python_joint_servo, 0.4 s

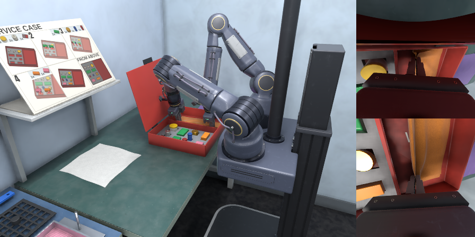R joints -19 46 -1 134 -72 39 90, 291 -177 30, 0 -34 -94, 1 -94 34, 3. L joints -18 75 25 73 -39 41 56, 488 -177 30, 0 -34 -94, 0 -94 34, 3. Torso joints 485. Base. Camera -101 1014 657, 41 -81 -42, -90 -44 -3
right.servo_j([-0.339, 0.803, -0.009, 2.344, -1.252, 0.687, 1.576])
right.gripper.move(0.003)
left.servo_j([-0.307, 1.303, 0.442, 1.270, -0.688, 0.716, 0.982])
left.gripper.move(0.003)
torso.move(0.485)
base.move(0.000, 0.000, 0.000)

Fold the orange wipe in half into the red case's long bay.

right.servo_j([-0.337, 0.804, -0.010, 2.344, -1.253, 0.685, 1.575])
right.gripper.move(0.022)
left.servo_j([-0.301, 1.304, 0.447, 1.268, -0.685, 0.713, 0.975])
left.gripper.move(0.022)
